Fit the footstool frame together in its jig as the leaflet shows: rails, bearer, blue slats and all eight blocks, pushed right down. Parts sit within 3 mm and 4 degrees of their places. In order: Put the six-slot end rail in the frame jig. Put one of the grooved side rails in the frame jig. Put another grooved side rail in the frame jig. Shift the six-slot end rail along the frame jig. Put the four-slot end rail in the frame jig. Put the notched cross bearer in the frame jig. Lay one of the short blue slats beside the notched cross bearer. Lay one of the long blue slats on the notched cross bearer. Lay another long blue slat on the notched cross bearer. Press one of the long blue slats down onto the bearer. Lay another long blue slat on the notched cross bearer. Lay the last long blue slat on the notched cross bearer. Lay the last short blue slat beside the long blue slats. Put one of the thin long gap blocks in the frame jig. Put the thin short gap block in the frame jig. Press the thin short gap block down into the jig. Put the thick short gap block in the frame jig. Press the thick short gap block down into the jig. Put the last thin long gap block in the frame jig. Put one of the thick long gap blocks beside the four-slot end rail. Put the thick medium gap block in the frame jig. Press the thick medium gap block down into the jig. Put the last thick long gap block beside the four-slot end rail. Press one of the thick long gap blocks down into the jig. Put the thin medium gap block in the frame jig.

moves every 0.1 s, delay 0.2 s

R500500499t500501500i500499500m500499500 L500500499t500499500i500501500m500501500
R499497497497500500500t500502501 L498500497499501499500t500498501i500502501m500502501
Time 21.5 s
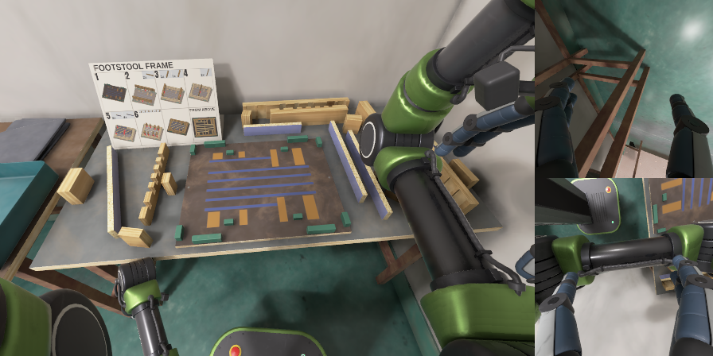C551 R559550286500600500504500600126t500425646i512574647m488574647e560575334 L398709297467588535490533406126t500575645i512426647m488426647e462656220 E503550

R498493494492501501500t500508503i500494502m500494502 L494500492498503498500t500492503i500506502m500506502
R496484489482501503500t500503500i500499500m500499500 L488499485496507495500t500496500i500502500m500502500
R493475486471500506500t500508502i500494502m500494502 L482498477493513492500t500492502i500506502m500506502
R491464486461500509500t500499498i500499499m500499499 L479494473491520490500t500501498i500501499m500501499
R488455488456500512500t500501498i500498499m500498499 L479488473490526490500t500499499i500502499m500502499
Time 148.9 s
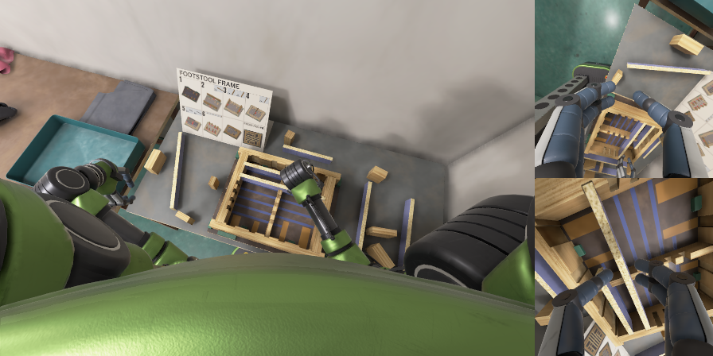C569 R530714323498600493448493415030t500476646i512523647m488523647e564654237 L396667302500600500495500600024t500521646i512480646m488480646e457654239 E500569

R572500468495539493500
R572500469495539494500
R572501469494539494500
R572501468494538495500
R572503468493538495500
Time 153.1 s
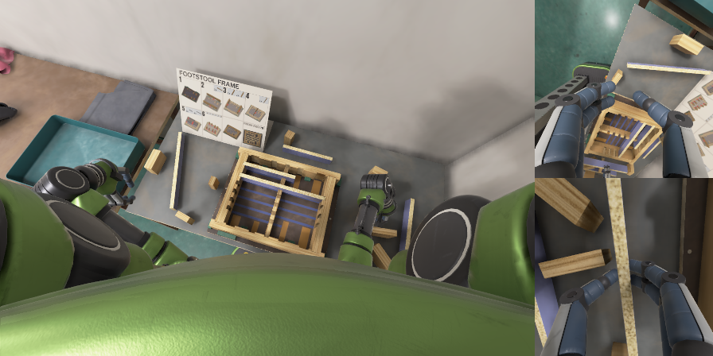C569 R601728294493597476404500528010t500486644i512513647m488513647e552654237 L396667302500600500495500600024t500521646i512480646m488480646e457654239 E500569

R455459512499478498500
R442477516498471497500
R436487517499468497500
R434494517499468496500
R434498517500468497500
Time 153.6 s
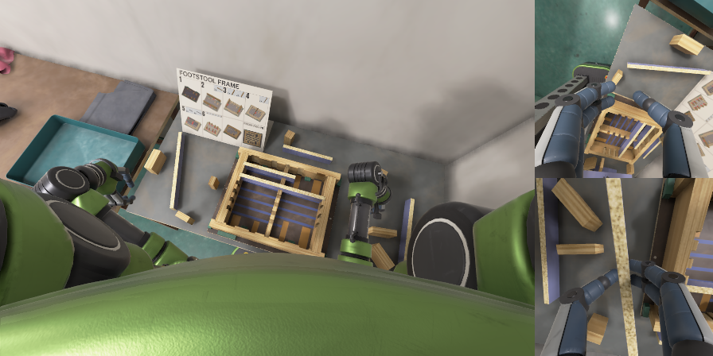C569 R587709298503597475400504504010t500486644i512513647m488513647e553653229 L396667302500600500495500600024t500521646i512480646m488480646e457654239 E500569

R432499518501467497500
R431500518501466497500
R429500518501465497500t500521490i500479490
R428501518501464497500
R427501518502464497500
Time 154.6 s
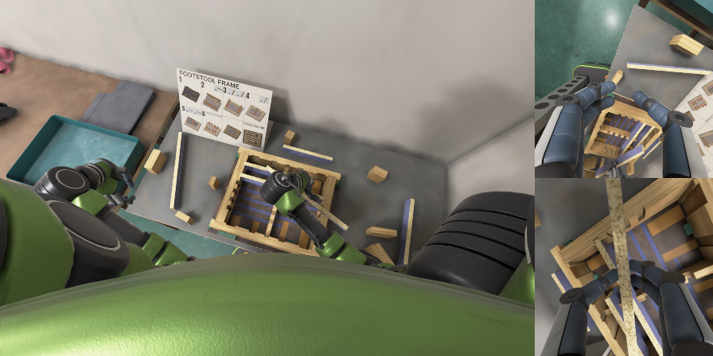C569 R533708313531595495440516422010t500486644i512513647m488513647e566654239 L396667302500600500495500600024t500521646i512480646m488480646e457654239 E500569

R454519511502476500500
R472520507502485500500
R487516503
hold
hold
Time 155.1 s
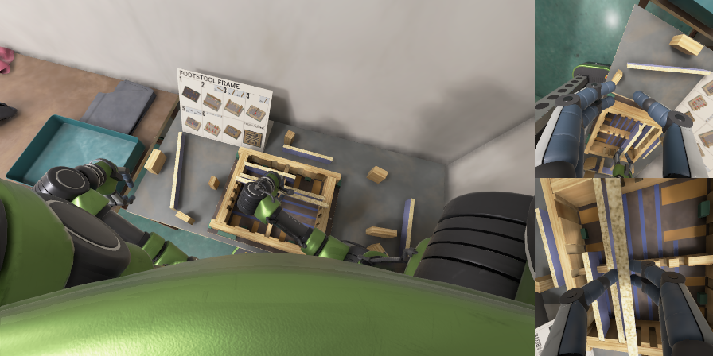C569 R514714318533594509469520407010t500486644i512513647m488513647e560655247 L396667302500600500495500600024t500521646i512480646m488480646e458654239 E500569

hold
R501500499500500501500
hold
R501499499
R501501499
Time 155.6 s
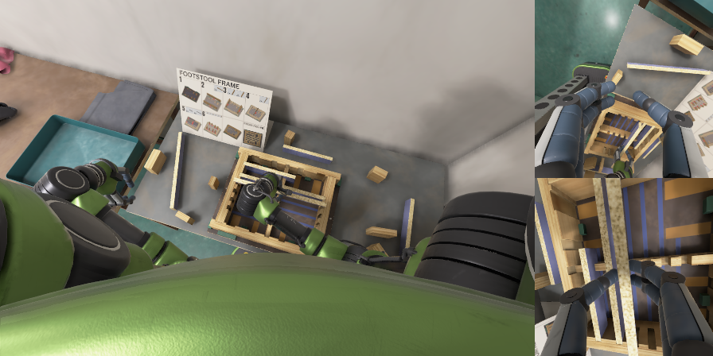C569 R512716318532594510471520406010t500486644i512513647m488513647e559655247 L396667302500600500495500600024t500521646i512480646m488480646e457654239 E500569

R502504498500500501500
R503508497
R502509498
R501508498
R500505499
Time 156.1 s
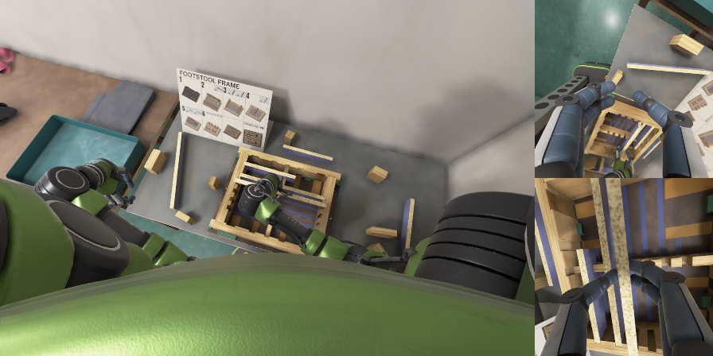C569 R513718318531595510471519406010t500486644i512513647m488513647e560655247 L396667302500600500495500600024t500521646i512480646m488480646e457654239 E500569

R499502500t500520491m500479490
R497500500
R497501500501499501500
R499503499501499502500
R501504499501500503500
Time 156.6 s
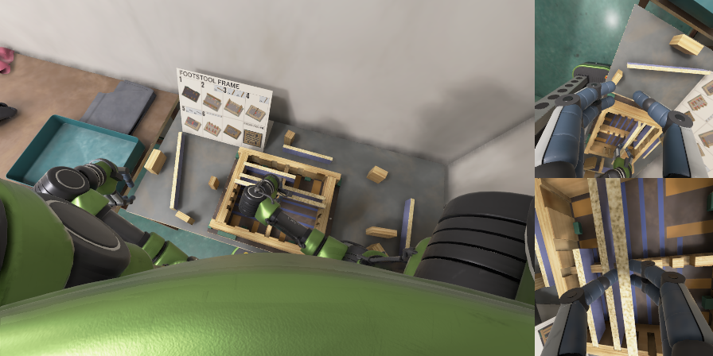C569 R512720318531595510471519406010t500486644i512513647m488513646e559655247 L396667302500600500495500600024t500521646i512480646m488480646e457654239 E500569

hold
R500501497
R500499495
R501499495497500501500
R502499499491500503500
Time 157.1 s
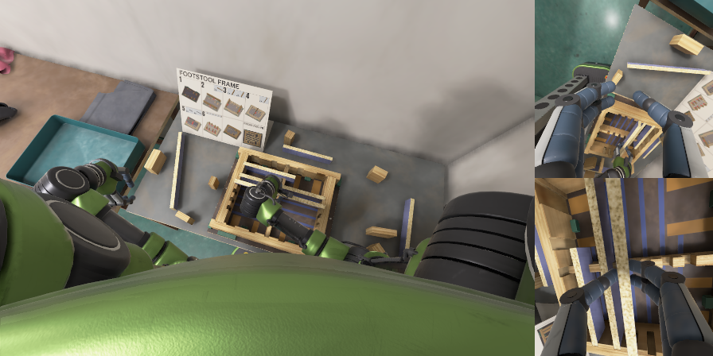C569 R512721318528595511470519407010t500486644i512513647m488513646e560655247 L396667302500600500495500600024t500521646i512480646m488480646e457654239 E500569

R503500504485500505500
R504501508481500506500
R504501508483500505500
R503501505488500503500
hold
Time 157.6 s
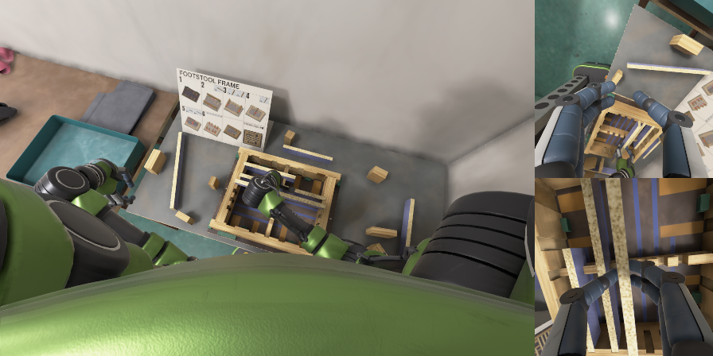C569 R513721319524597496470504405010t500486644i512513647m488513646e559655247 L396667302500600500495500600024t500521646i512480646m488480646e457654239 E500569

R501499500498500501500
hold
hold
R500506499499500500500
R500512499498500500500
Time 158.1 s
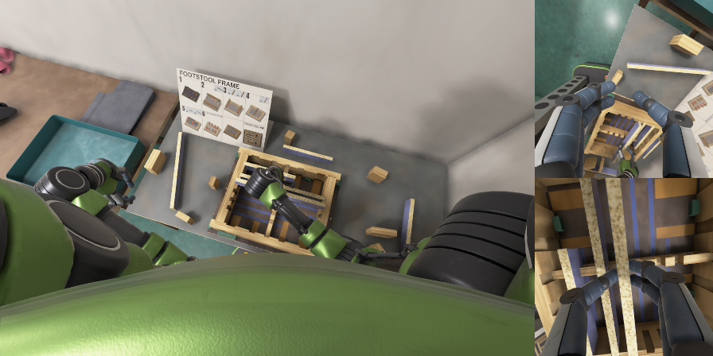C569 R513722320522597489470496405010t500486644i512513647m488513646e557655249 L396667302500600500495500600024t500521646i512480646m488480646e457654239 E500569

R499514499
R499510499
R500506500
R501503500
hold
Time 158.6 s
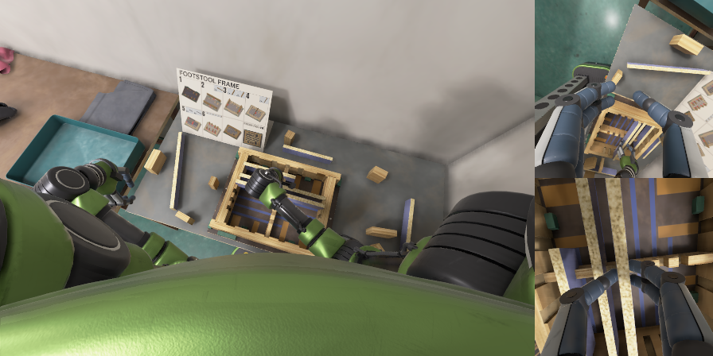C569 R513726320522597487470494405010t500486644i512513647m488513646e555655250 L396667302500600500495500600024t500521646i512480646m488480646e457654239 E500569

R501502499
R500507499
R500511499
R500510499
Rt500515494i500483493m500484493
